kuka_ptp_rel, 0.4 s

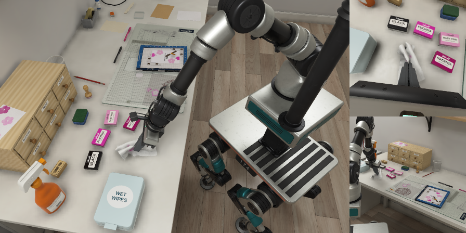R joints -68 49 10 98 -63 18 -103, 224 599 20, 27 36 -90, 80 -60 0, 2. Torso joints 151. Camera -300 795 900, 50 -36 -79, -58 -81 0

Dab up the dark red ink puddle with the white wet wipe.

PTP_REL {A1 7.76, A2 -8.22, A3 9.62, A4 1.71, A5 7.92, A6 8.58, A7 -9.95}
GRIP(1.2)
